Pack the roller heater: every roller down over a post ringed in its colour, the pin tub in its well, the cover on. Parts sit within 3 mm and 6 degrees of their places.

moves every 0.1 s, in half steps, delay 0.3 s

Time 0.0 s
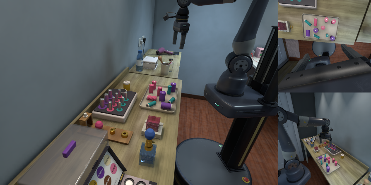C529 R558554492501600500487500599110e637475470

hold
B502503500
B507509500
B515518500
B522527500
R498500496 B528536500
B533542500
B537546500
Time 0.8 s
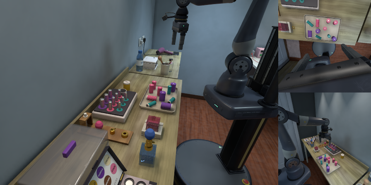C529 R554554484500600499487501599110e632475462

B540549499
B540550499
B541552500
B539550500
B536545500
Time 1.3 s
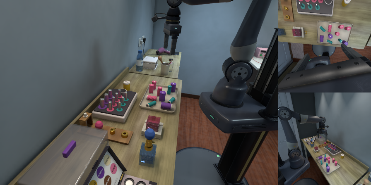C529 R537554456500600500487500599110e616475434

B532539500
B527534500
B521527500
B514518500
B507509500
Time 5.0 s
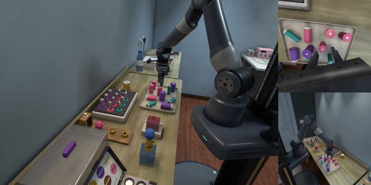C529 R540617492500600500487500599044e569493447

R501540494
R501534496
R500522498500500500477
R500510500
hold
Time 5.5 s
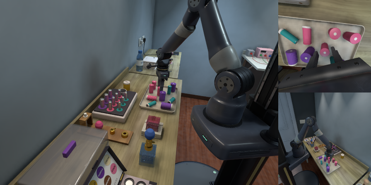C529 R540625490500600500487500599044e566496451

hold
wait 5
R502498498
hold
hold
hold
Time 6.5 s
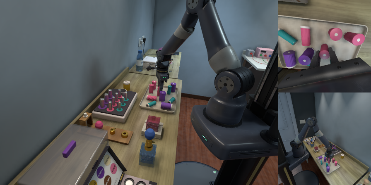C529 R540627490500600500487500599029e566497452

R500480500
R500456498
R493430495
R483412492
R466404486500502500500
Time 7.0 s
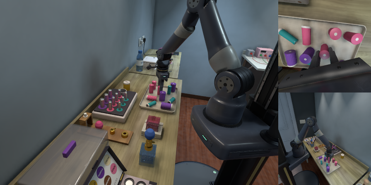C529 R540622490500600500487500599029e568495449

R453414480
R435426476500504500500
R420442470
R411462465500504500500
R407476465500506502500
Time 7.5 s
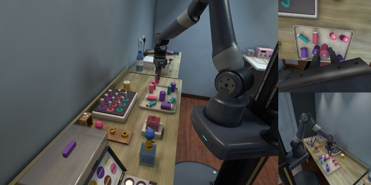C529 R530600486500600500488500599029e571487436

R403488464
R401494462498504500500
R403498464498506500500
R403498464
R405500463500504502500
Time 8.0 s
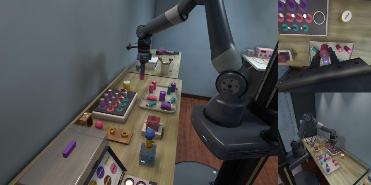C529 R504593477501600500492500600029e560490432

R411498465500504502500
R428498471500504502500
R451498480
R477498491
hold
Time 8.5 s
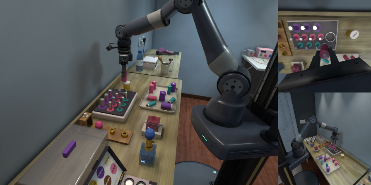C529 R480593468500600500497500600029e546498431

hold
hold
hold
hold
R502498502
hold
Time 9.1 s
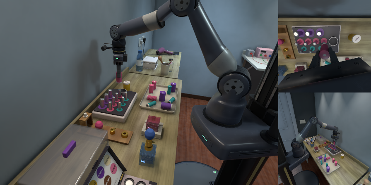C529 R477593467500600500497500600029e545499431

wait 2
R503508496
R505520491500500498500
R503534494
R501542496
R502542498
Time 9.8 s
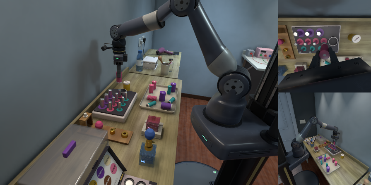C529 R477595466500600500497500600029e544499431

R502532500
R502530500
R502532500
R502538500
R502542500
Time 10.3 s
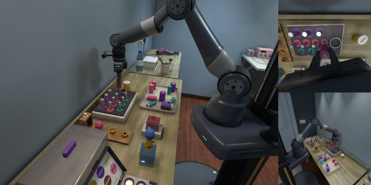C529 R477605466501600500497500600029e541503432

R502540500
R502528500500500500510
R502514500498500500509
hold
hold
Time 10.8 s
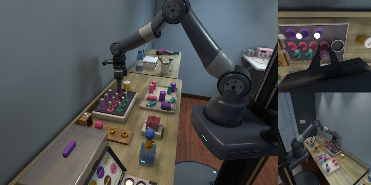C529 R477615466501600500497500600030e537507434

hold
hold
R502478500
R502454500
R506428503502498502500
R515414510500496500500
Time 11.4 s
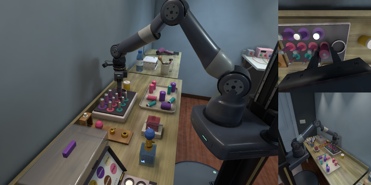C529 R477616466501600499497501600038e538507434

R540426533500488500500
R565452554500480500500
R581474567500476500500
R583484568500474500503
R581492569500474500500
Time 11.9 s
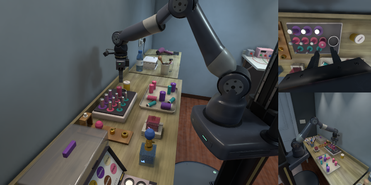C529 R483598471500600500490500600038e548498434

R583496568502474500500
R581498569502474500500
R581498569502474498500
R583504568500474498500
R583514566500474500500
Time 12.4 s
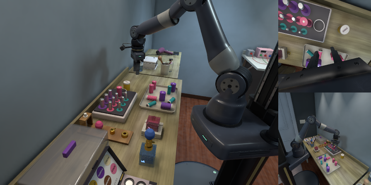C529 R505595489500600500467500594041e560493440

R576530563502476500500
R570548558502478500500
R554570546500482500500
R536582532502488500500
R520572516502494500500
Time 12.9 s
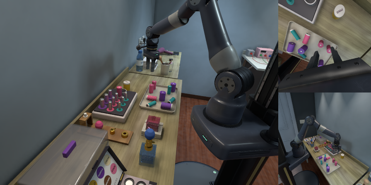C529 R526600507500600500446500584041e567496450

R509550505
R502524500
hold
hold
hold
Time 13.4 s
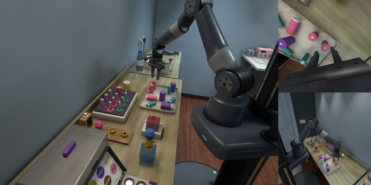C529 R533617513499600500439500579041e566503458

R500498500500498500500
R500500500
R500508500
R500518498
R500528498
R500536500
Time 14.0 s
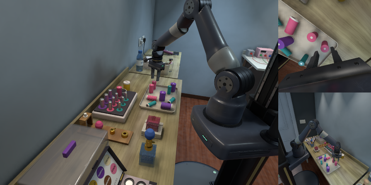C529 R533618513500600500439500579041e565503459

R500532500
R500522500500500500480
R500510498
R500504498
hold
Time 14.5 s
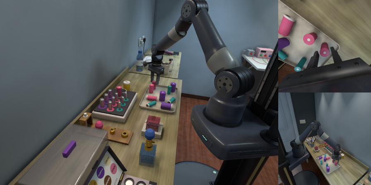C529 R533626514500600500439500579041e563507462

hold
R500480498
R500456496
R495426491
R486408484
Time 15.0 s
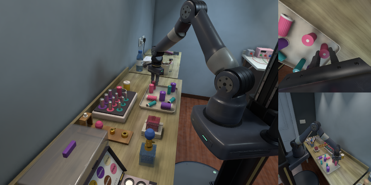C529 R533625514500600500439500579030e564507462

R472404471500498500500
R460412456500496500500
R447430442500496500500
R437444433500496500500
R431462428500494500500
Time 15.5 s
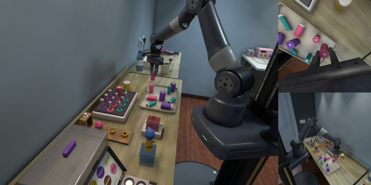C529 R527603508500600500437500578030e566496450

R426476424498494500500
R424488421498494500500
R424494421500494500500
R426498422500496500500
R426500422500496502500
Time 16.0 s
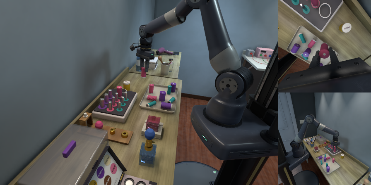C529 R508594488500600500434500575030e561492438

R426500422498494502500
R426500422498494500500
R426500424500494500500
R431498428500494502500
R447498442
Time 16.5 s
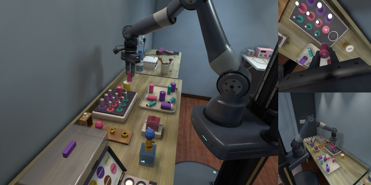C529 R488594468500600500430500572030e551494430

R461498458498498500500
R481500480
hold
R502498500500500502500
hold
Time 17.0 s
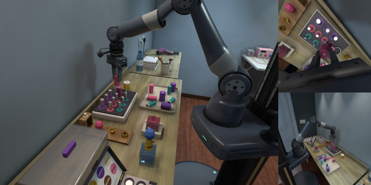C529 R475594454501600500428501569030e544497425

hold
R502512504
R503526506
R502538504
R502542502
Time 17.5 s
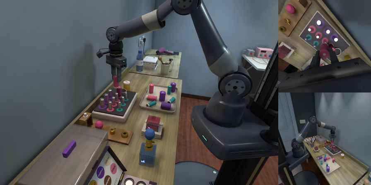C529 R475595454500600500428500569030e544497425

R502540500
R500536500
R500542500
R502548500
R502546500
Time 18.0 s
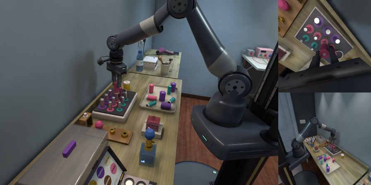C529 R475606455500600500428500569030e540501427

R502534500500500500510
R502518500500500500508
hold
hold
hold
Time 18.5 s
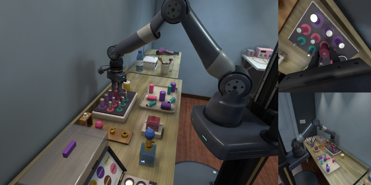C529 R475616455500600500428500569039e536506429

hold
R502478500
R504454500
R515434506500502500500
R530430514500506500500
R560448529500514500500
R586474542500520500500
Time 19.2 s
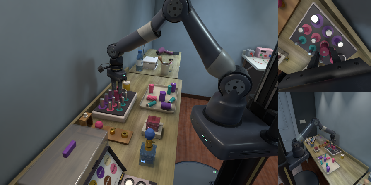C529 R475610455500600500428500569038e540501427

R599490550500522500500
R599494550500522500500
R599496548500522498500
R597498549500522498500
R599500550500522500500
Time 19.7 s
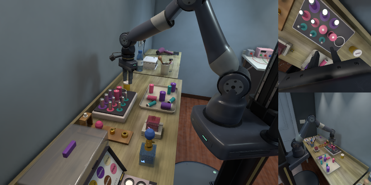C529 R494600465499600500440500580038e555491430

R599500550500524500500
R597498549502522498500
R597498549502522498500
R599502550500522500500
R597506549500522500500
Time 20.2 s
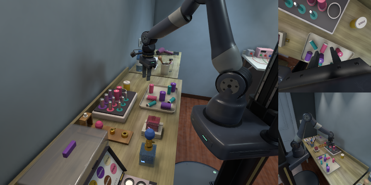C529 R518600477499600499456500590038e566487433

R596516547502522498500
R592528547502522498500
R580550541500518500500
R562568533500514500500
R536566518500508498500
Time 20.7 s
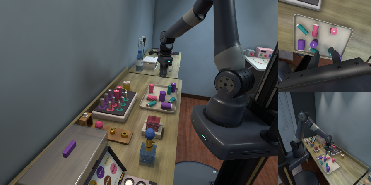C529 R547603491500600500477500597038e578486439

R513550506
R504528500502502500500
hold
hold
R498498500
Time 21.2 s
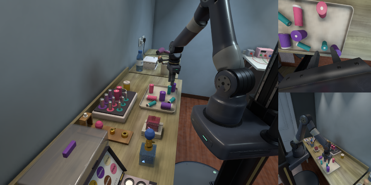C529 R558618497500600499486501599038e578492450

hold
hold
R498500498
hold
R498500498
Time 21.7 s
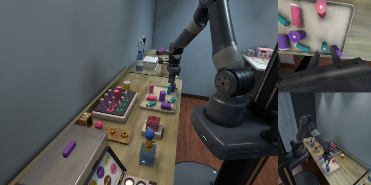C529 R558618497500600500487500599038e578491450

hold
hold
hold
R500508500
R500518498
R500528498
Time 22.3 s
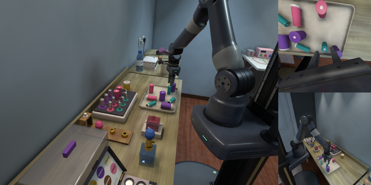C529 R558618497500600500487500599038e578492450

R500534498
R500530500
R500520498500498500477
R500510500
R500506498500500500500
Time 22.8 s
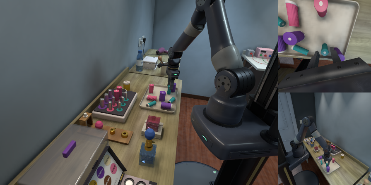C529 R558625497500600500487500599038e576495454

hold
hold
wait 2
R500480498
R500458498
R493430495
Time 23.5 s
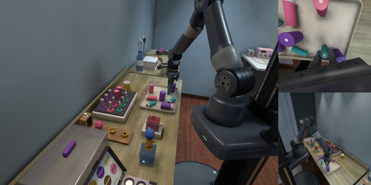C529 R557627497500600500486500599024e575496455

R483412490
R467406480500502500500
R452416472
R437430463500504500500
R424446457
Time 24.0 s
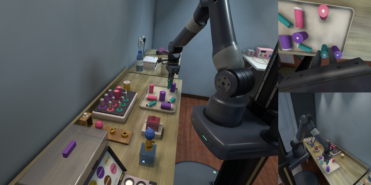C529 R555610495500600500486500599024e579487442

R418464454498504500500
R411476450498504500500
R409486451500504500500
R409494449500504502500
R409498449498504502500
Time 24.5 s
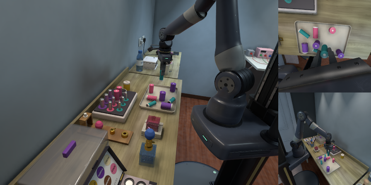C529 R535595484500600500490500600024e575484432

R407500449498504502500
R409500449500504500500
R411500448500504500500
R409500449500504502500
R416500452498504502500
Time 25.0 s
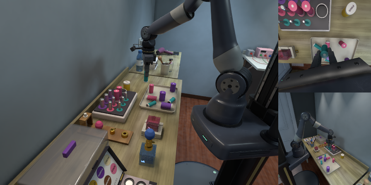C529 R511594471500600500494500600024e564487428

R433500462498504502500
R454500473
R478498487
R496498497500500500500
hold
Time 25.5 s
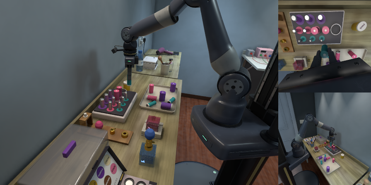C529 R489594459500600500498500600024e552492426

hold
hold
hold
R504498501
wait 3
R502514498
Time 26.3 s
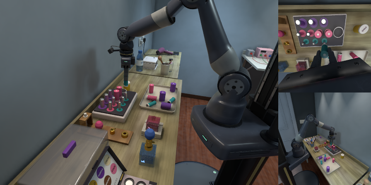C529 R487594458500600500498500600024e552492426

R501528496
R502538498
R502542500
R502540500
R500536500
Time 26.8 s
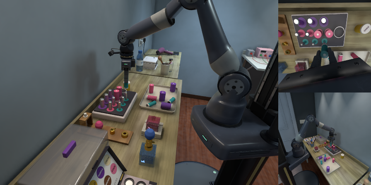C529 R488599458500600500498500600024e550493426

R500542500
R502550500
R502544500
R502534500500500500510
R502518500498500500508
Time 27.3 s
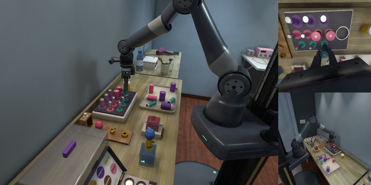C529 R488610458500600500498500600024e546497428

hold
hold
hold
hold
R502478500
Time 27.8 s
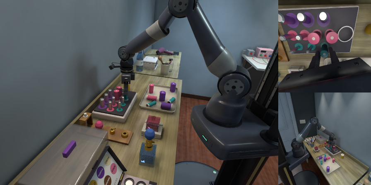C529 R488616458500600499498501600032e543500430

R506458501500498502503
R529448509500494504500
R558450515497490508503
R582464524496484513500
R596480529496482513504
R598492528496482513500
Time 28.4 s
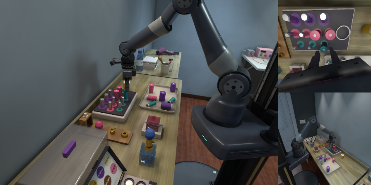C529 R490609458499600499496501600035e548495429

R598496528498480514503
R594500529498482514500
R590502527497482512503
R584508526499484512500
R579518523499484512500
